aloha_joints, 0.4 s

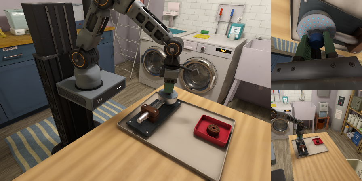R joints -11 23 103 0 53 167, 501 85 107, 1 0 -100, 40 -91 0, 31. Torso joints 427. Base. Camera 709 -529 468, -46 73 -52, 84 54 2
[-0.190, 0.403, 1.800, 0.001, 0.933, 2.914, 0.33, 0.427, 0.000, 0.000, 0.000]

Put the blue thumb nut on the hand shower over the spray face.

[-0.191, 0.402, 1.801, 0.000, 0.933, 2.915, 0.49, 0.427, 0.000, 0.000, 0.000]
